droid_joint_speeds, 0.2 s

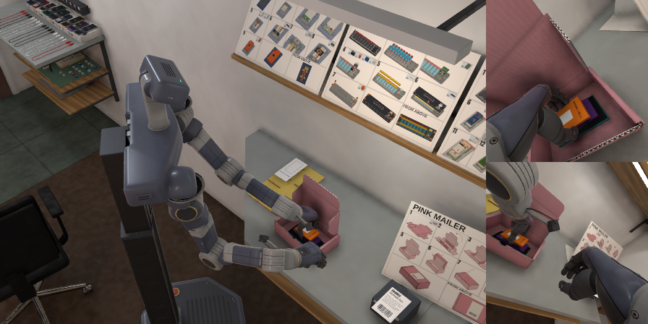R joints 2 16 40 109 38 -96 -56, 459 -304 174, 25 12 -96, 87 41 28, 11, tips 15 34 124, 21 59 126, 4 59 126, -12 60 121, -28 62 110. L joints -27 41 -35 58 -15 -91 85, 513 -77 55, -1 0 -100, -87 -49 0, 49, tips 15 -18 124, 22 -82 125, 4 -81 126, -13 -80 121, -28 -78 109. Torso joints 695. Base. Camera 139 -1238 1545, 9 73 -68, 99 -16 -5

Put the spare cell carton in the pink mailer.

[0.00, 0.00, 0.00, 0.00, 0.00, 0.00, 0.00, 0.89, 0.000, 0.000, 0.000, 0.000, 0.000, 0.000, 0.000, 0.000, 0.000, 0.000, 0.000, 0.000, 0.000, 0.000, 0.000, -0.03, -0.06, 0.00, -0.23, -0.03, 0.24, 0.12, 0.65, -0.003, 0.047, 0.013, 0.002, -0.031, 0.003, -0.002, -0.017, 0.003, 0.001, -0.005, -0.001, 0.000, 0.000, 0.000, 0.000, 0.000, 0.000, 0.00]
